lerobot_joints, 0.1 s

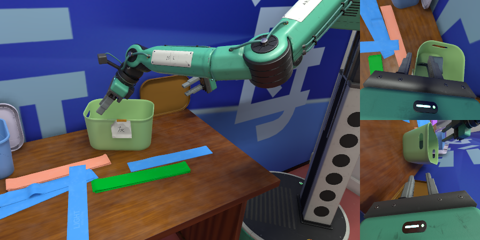R joints 6 0 -46 90 -3 -26 98, 530 157 155, 69 62 -38, 28 25 93, 28. L joints 40 45 -50 75 33 -51 -131, 742 447 177, 60 14 -79, 30 -95 5, 40. Torso joints 806. Camera 313 1194 593, 20 -86 -48, -97 -25 5
{"right_j1.pos": 5.9, "right_j2.pos": 0.4, "right_j3.pos": -45.7, "right_j4.pos": 90.1, "right_j5.pos": -3.3, "right_j6.pos": -26.1, "right_j7.pos": 98.5, "right_grip.pos": 26, "left_j1.pos": 39.8, "left_j2.pos": 45.4, "left_j3.pos": -50.2, "left_j4.pos": 75.2, "left_j5.pos": 32.6, "left_j6.pos": -51.3, "left_j7.pos": -130.9, "left_grip.pos": 36, "t1.pos": 805.7}

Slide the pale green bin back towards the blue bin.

{"right_j1.pos": 5.9, "right_j2.pos": 0.4, "right_j3.pos": -45.7, "right_j4.pos": 90.1, "right_j5.pos": -3.3, "right_j6.pos": -26.1, "right_j7.pos": 98.5, "right_grip.pos": 26, "left_j1.pos": 39.7, "left_j2.pos": 45.7, "left_j3.pos": -50.3, "left_j4.pos": 75.4, "left_j5.pos": 33.0, "left_j6.pos": -51.0, "left_j7.pos": -131.4, "left_grip.pos": 36, "t1.pos": 805.8}
